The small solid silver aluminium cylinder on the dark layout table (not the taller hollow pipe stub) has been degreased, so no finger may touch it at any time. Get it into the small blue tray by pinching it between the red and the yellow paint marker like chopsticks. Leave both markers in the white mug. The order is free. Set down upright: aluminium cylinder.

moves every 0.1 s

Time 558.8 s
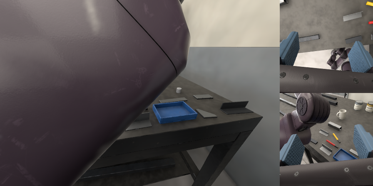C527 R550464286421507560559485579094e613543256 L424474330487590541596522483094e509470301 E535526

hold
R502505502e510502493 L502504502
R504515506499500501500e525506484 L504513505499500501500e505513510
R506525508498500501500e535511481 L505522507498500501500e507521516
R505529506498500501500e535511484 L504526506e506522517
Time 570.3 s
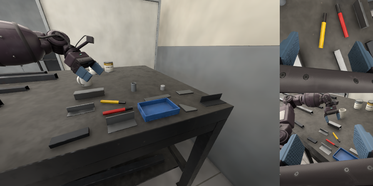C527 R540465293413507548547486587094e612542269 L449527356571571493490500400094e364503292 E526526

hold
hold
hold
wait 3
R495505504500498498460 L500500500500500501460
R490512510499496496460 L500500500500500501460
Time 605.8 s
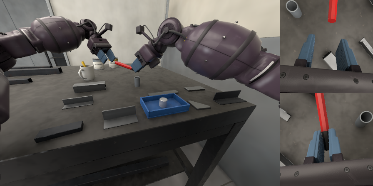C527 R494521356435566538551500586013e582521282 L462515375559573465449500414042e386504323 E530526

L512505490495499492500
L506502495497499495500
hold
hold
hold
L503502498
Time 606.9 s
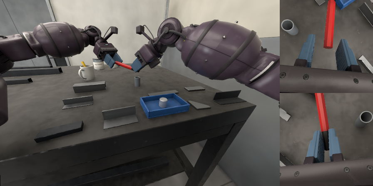C527 R494521356435566538551500586013e582521282 L472518368565567464451500413042e385504322 E530526

L514503491
L509502494
L504501498
hold
L500500500
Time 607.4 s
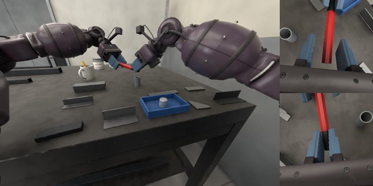C527 R494521356435566538551500586013e582521282 L477519365565567464451500413042e386504323 E530526

L500500500500500500460
L500500500500500500460
L500500500500500500460
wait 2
L500500500500500500471
R500500500
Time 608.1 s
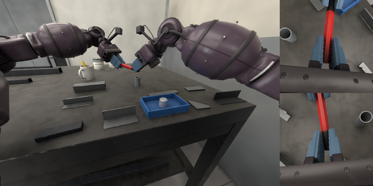C527 R494521356435566538551500586013e582521282 L476519365565567463451500413014e386505323 E530526

hold
hold
hold
R500500500500499500528
hold
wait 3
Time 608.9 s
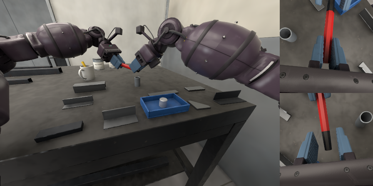C527 R494521356435566538550500586041e582521282 L477519365565567464451500413014e386505323 E530526

hold
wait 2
R506500496
R512500493 L499499500
R519500490 L497497502502500502500
R520500489 L492494506504501504500
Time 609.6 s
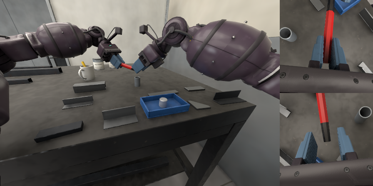C527 R498521353435566538550500587041e586522280 L476519366564568464451500413014e386504323 E530526

R516501491 L485489512507503507500e506493501
R508500496 L478485517510505510500
R502500499 L474481520513505513500
L472482521513505514500
L472481522513505514500
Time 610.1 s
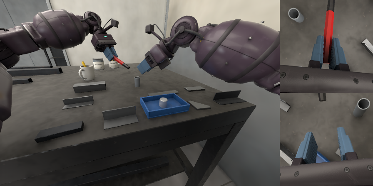C527 R502521351435566538550500587041e590523278 L465511374549583474444506417014e390501325 E530526

L472482522513506514500
L471482522514506514500
L471483522514506514500
L471484523514506514500
L472484523514505514500e509490502
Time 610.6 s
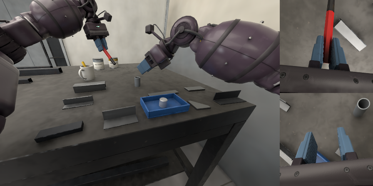C527 R502521351435566538550500587041e590523278 L452503384528596489435510425014e395498327 E530526

L472485523514505514500e508490502
L471485523514505514500e505492499
L471486523514506514500
L471486523514506515500
L472487523514506515500
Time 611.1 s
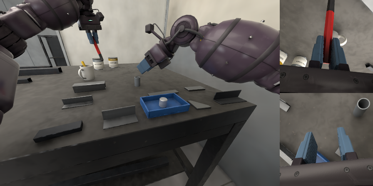C527 R502521351435566538550500587041e590523278 L437495396504599511426511434014e397493327 E530526

L472488523514505514500
L471489523514505514500
L471489523514506514500
L472489524514506514500
L473491523513506514500
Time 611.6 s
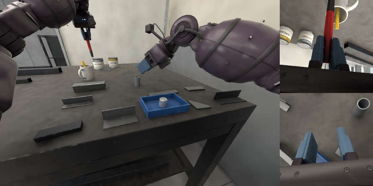C527 R502521351435566538550500587041e590523278 L422489407483592535418506444014e397493326 E530526

L475496521512505513500
L479503519511504510500
L485516514507503506500
L492526509503501503500
L496526505
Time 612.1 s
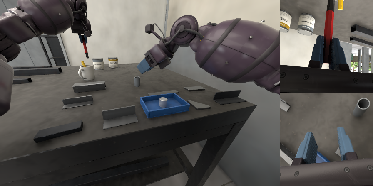C527 R502521351435566538550500587041e590523278 L412491417471580552413501450014e392497325 E530526

L499518502
L499509500500501500500
hold
hold
hold
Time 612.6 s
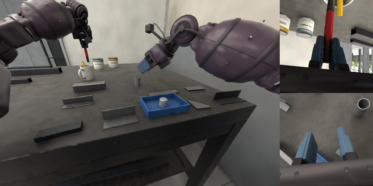C527 R502521351435566538550500587041e590523278 L411498417470580552413500450014e390498324 E530526

L501504501
L500509501
L499518502
L499526503
L499531503
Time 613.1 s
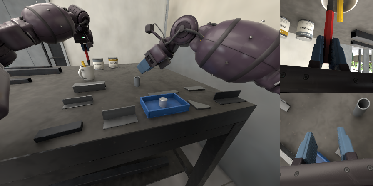C527 R502521351435566538550500587041e590523278 L411503418470580552413500450014e388500323 E530526

L498534503
L497534503
L497532503
L498527503
L499522502
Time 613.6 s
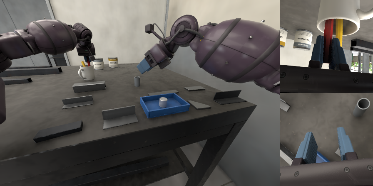C527 R502521351435566538550500587041e590523278 L410521420470580552413500450014e385504322 E530526

L500515501
L500508501501500500520
L500503501
hold
hold
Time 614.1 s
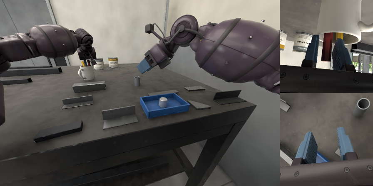C527 R502521351435566538550500587041e590523278 L410525420470579553413501450034e384505321 E530526

hold
hold
hold
hold
L500493499
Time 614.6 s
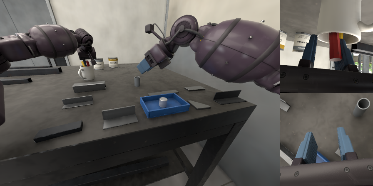C527 R502521351435566538550500587041e590523278 L410525420470580553413501450034e384505321 E530526

L501486497
L503474495
L504466492
L506462485
L507464477
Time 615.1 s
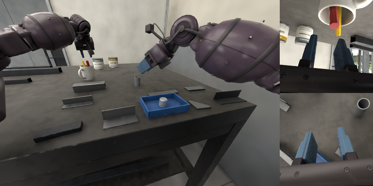C527 R502521351435566538550500587041e590523278 L411512417470580553413501450034e385503321 E530526

L507467467
L507471463
L506478468
L505486478
L502494489
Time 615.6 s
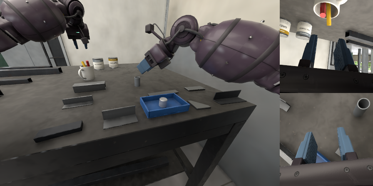C527 R502521351435566538550500587041e590523278 L415498401470579553413501450034e381502317 E530526

hold
hold
hold
hold
hold
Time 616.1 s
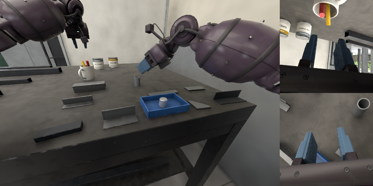C527 R502521351435566538550500587041e590523278 L415498400470580553413501450034e381502317 E530526

hold
hold
hold
hold
hold
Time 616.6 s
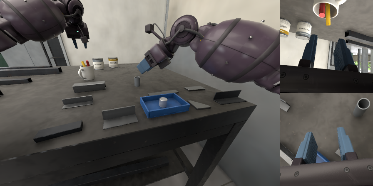C527 R502521351435566538550500587041e590523278 L415498400470580553413501450034e381502317 E530526

done
